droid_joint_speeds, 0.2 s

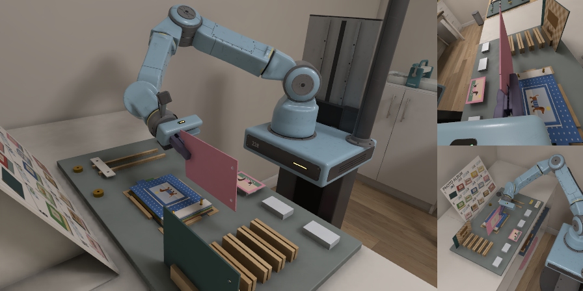R joints 48 67 61 103 9 51 55, 564 91 129, -3 94 -34, 100 0 -7, 0. Torso joints 504. Base. Camera 902 559 410, -61 -67 -41, -76 65 6

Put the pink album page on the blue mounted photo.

[-0.15, -0.10, -0.42, -0.48, -0.24, 0.99, 0.61, 1.00, 0.002, 0.000, 0.000, 0.00]
